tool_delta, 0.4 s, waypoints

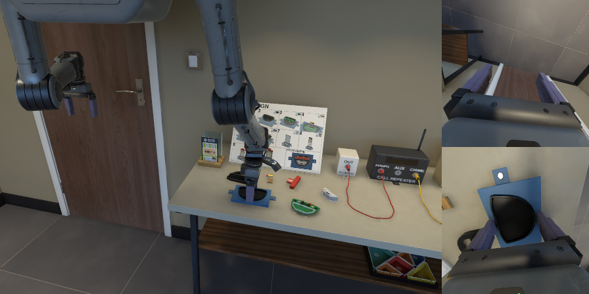R 127 633 929, 0 100 0, -25 0 -97, 87. L -567 384 1126, 0 100 0, -99 0 16, 94. Base. Camera 1416, 0 43 90, 100 -1 0

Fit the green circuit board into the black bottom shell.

R499501492500500500505 L500500500 B500500500
